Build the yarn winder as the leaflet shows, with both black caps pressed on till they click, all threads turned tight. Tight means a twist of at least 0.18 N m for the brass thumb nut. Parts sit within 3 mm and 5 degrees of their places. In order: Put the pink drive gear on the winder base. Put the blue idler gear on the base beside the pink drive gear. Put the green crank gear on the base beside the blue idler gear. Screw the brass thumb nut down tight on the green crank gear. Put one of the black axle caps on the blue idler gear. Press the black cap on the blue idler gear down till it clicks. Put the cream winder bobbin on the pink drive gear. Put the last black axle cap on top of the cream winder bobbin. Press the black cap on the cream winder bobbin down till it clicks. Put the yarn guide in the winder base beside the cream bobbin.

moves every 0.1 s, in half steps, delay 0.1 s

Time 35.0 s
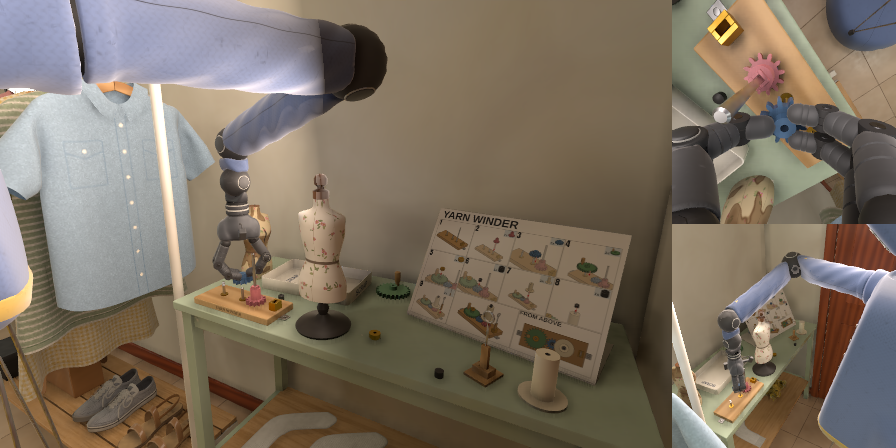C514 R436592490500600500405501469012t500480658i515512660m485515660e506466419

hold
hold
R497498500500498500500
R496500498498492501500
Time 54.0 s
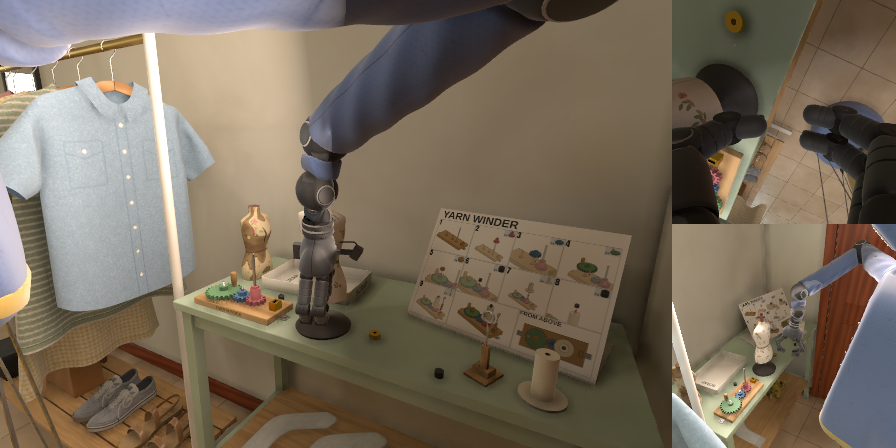C514 R498587426500599515478514403034t500471659i515528660m485528660e541459325

R590516561486510500500e498500570
R580518571484508499500e497502588
R566520571486508498500e495506592
R549524561489506498500e491512587
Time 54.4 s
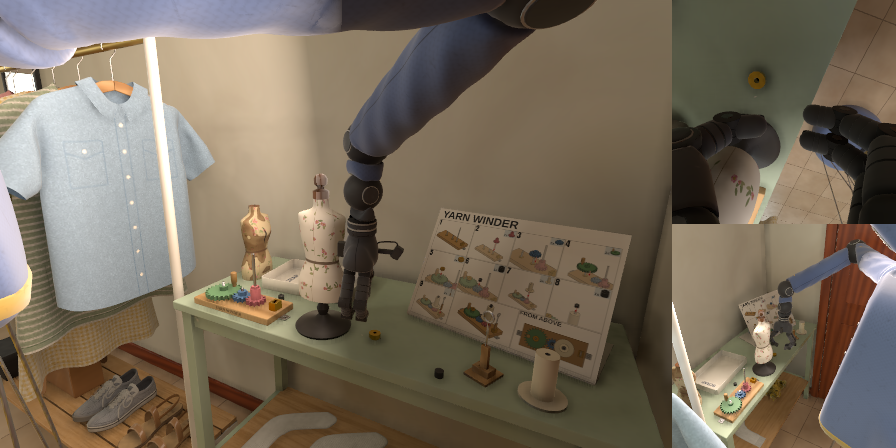C514 R515590436499600506472505404034t500471659i515528660m485528660e540458337

R529530541493504497500
R511532519
R502520506500500497500
hold
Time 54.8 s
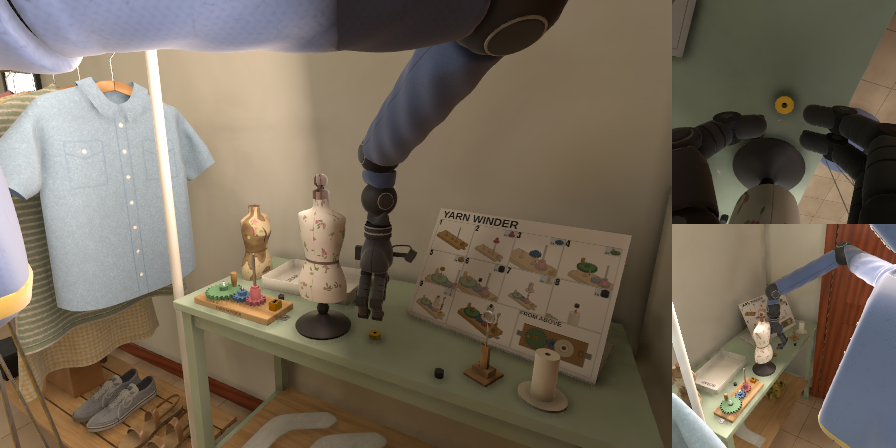C514 R523598445499600500469500405034t500471659i515528660m485528660e539462350

hold
hold
R496512501
R497526500
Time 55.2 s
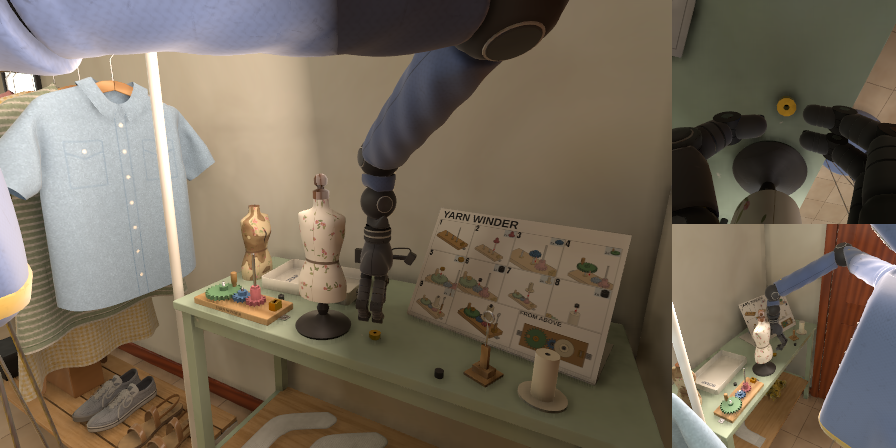C514 R523598446500600500469500405034t500471659i515528660m485528660e539463351

R499540498499500498500
R500542500
R497542500
R496536501
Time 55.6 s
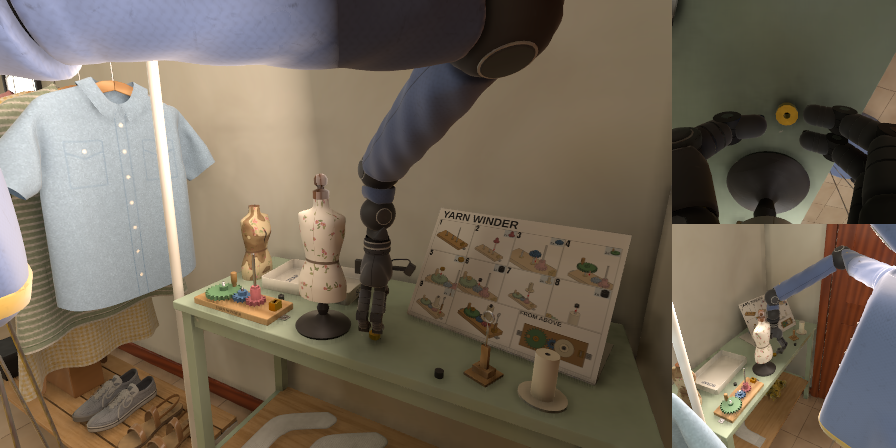C514 R523606446500600500469500405034t500471659i515528660m485528660e539467353

R497526500
R497518500
R497508500
hold
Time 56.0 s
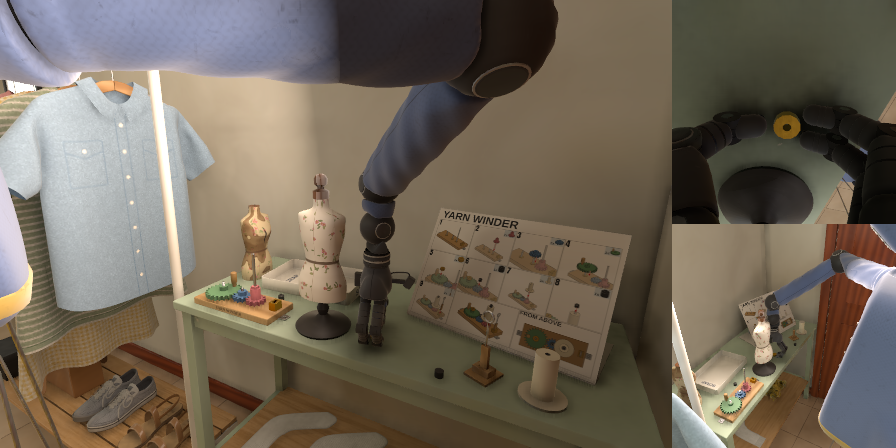C514 R523613446500600500469500405034t500471659i515528660m485528660e538471354

hold
Rt500505500i500496500m500496500
Ri500495500m500495500
Rt500505500m500495500
